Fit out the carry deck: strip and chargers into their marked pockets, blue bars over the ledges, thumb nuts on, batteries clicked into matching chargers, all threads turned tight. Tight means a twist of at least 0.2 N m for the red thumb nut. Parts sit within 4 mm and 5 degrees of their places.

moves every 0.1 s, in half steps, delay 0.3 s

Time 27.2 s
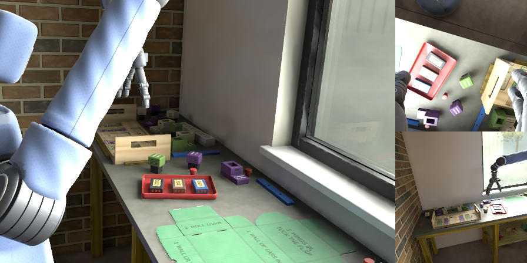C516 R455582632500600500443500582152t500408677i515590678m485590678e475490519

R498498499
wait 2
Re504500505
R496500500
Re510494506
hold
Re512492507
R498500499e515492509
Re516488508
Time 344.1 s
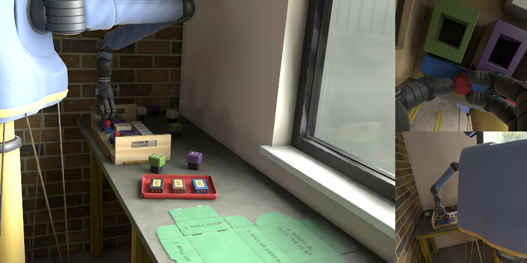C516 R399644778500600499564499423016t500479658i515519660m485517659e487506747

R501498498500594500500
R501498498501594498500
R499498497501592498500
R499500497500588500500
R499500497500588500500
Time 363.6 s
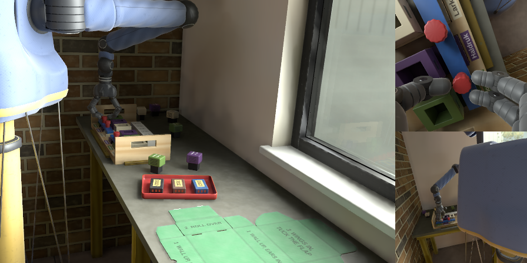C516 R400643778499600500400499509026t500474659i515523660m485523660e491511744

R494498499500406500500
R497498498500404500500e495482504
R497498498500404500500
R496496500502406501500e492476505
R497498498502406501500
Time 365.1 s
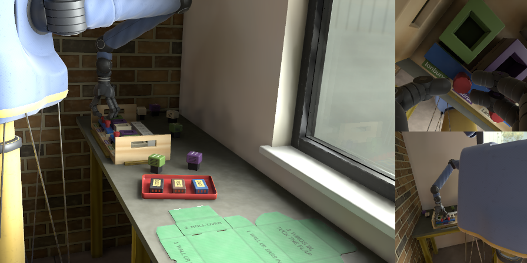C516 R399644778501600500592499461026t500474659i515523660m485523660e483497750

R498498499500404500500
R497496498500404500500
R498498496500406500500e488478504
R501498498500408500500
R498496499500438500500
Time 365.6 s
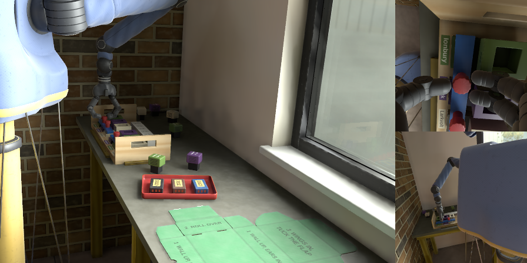C516 R399644778500600500587500550026t500474659i515523660m485523660e480490751

R498496499500476500500
hold
hold
R496502500t500503500i500497500m500497500
R496504500500504500500t500506500i500495500m500495500
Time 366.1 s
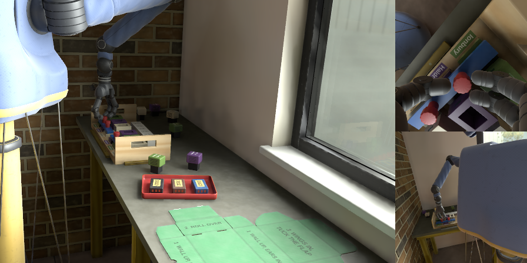C516 R400643778500600500547500588026t500474659i515523660m485523660e477485753

R497502498500510500500i500495500m500495500
R497500498500520500500t500499500i500495500m500495500
R497498501501548498500i500499500m500495500e535548484
R497498501501578498500t500502498i500497498m500498498
R499500497500592500500t500510495i500493496m500492496
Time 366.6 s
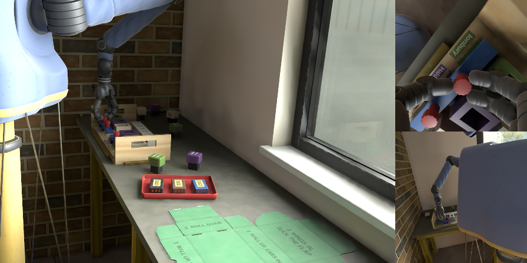C516 R399644778500600500552500585018t500478659i515519661m485519660e477487753

R497498498500594500500t500516491i500488493m500488493
R495498497500592500500t500517491i500486493m500487493e511526493
R497496498500592500500t500517491i500486493m500486493
R497496498500594500500
R498496499498594499500i500486493e511524493
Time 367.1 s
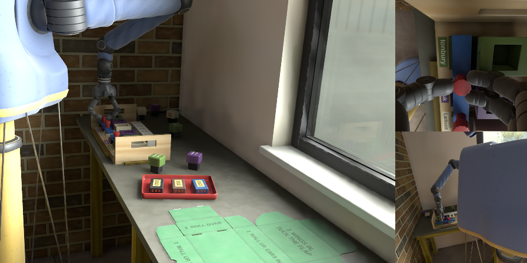C516 R399645778500600500597500525015t500479657i515517659m485516659e483497750

R498496499498594499500
R497496498500594500500e512520491
R497496498500592500500
R497496498500592500500
R497496498501594498500e510522492
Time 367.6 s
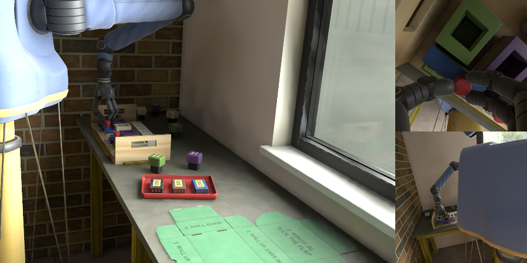C516 R399645778500600500580500440014t500480658i515516660m485516660e486503748

R497496498501594498500
R497496498498594499500
R498496499498592499500e510520492
R497496498500592500500
R497496498500594500500e512520491
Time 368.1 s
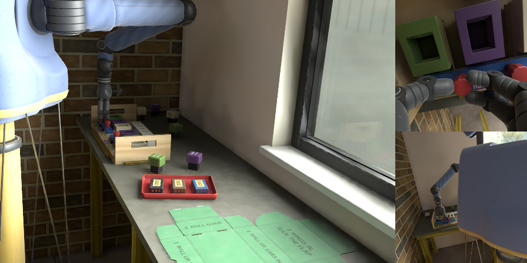C516 R399645779500600500511500401014t500480658i515516660m485516660e488509746

R497496498500592500500
R497496498500588500500e501498498
R497496498500588500500
R497496498498588499500e508510495
R498496499498592499500
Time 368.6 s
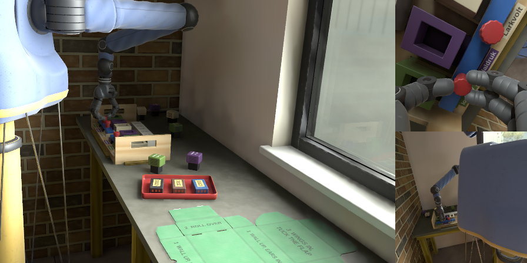C516 R399645778500600500430500429014t500480658i515516660m485516660e491514744

R497496498500594500500
R497496498500594500500e512518488
R498496499500592500500
R497496498500592500500
R498496499500594500500e509520489
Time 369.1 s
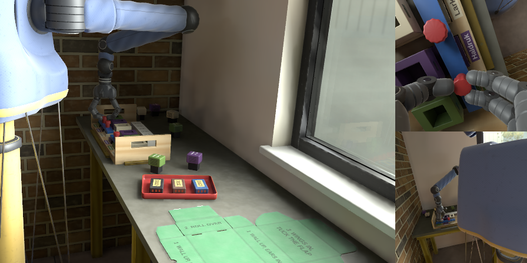C516 R400645778499600500401499517014t500480658i515516660m485516660e492517743

R498496499498594499500
R497496498500594500500e508516491
R498496499500594500500
R498496499500594500500e508514491
R498496499500572500500
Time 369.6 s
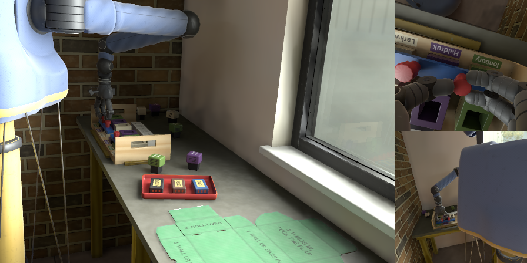C516 R399645778500600500451500587014t500480658i515516660m485516660e493522741

R498496499500534500500
hold
hold
Rt500512494i500491495m500490495
Rt500503499i500497499m500497499
